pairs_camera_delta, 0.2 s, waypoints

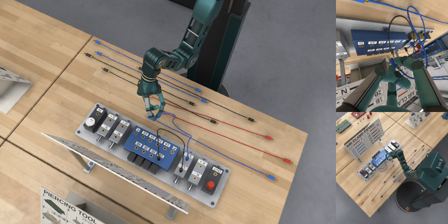R -58 14 1197, 17 95 26, 70 7 -72, 22, tips 0 30 107, 13 7 153, -11 6 152. Base. Camera 1233, 2 -44 -90

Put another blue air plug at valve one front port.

position x=+15 y=+56 z=-17 rotation rx=+0.6 ry=+11.8 rz=-4.6 grip=-15 thumb thumb_x=+0 thumb_y=+0 thumb_z=+0 index index_x=-15 index_y=-9 index_z=-9 middle middle_x=+12 middle_y=-7 middle_z=-7 | base forward=+0 left=+0 turn_left=+0.0
